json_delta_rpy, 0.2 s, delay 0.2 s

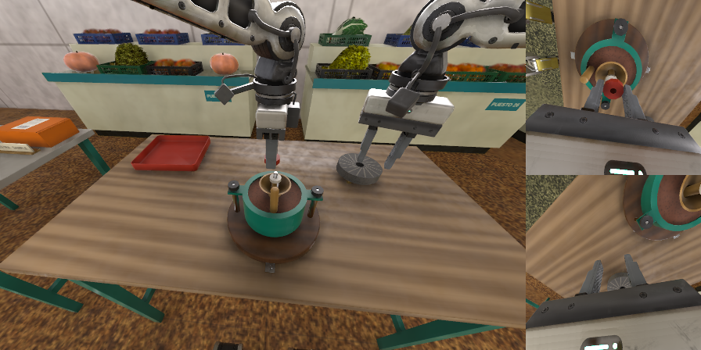R 427 -206 229, 0 0 -100, 40 92 0, 39. L 436 4 218, 0 0 -100, 100 -7 0, 34. Base. Head 3 41. Camera 124 5 438, 75 5 -66, 6 -100 0

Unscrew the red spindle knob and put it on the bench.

{"right": {"position": {"x": 0.1, "y": 27.8, "z": -0.7}, "rotation": {"roll": -0.1, "pitch": 0.0, "yaw": -7.7}}, "left": {"position": {"x": 9.8, "y": 24.8, "z": -17.9}, "rotation": {"roll": -0.1, "pitch": 0.1, "yaw": -7.9}, "grip": 0.00}}
